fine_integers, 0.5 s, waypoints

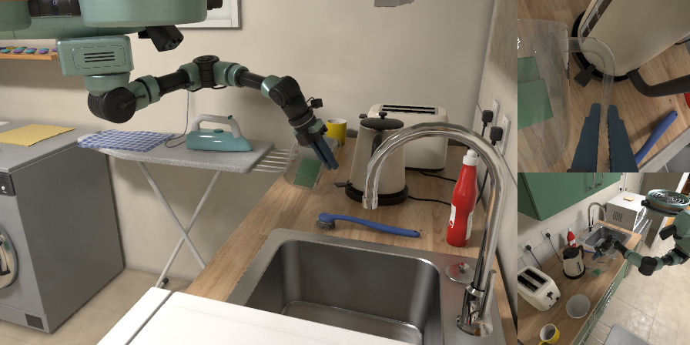R 579 -249 1030, 50 -17 -85, 26 -90 34, 9. Camera -61 -1167 1447, 39 85 -37, 91 -42 -2
57859,-24946,102957,27378,5009,6948,918

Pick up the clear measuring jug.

54921,-25066,101450,27454,3137,13950,0
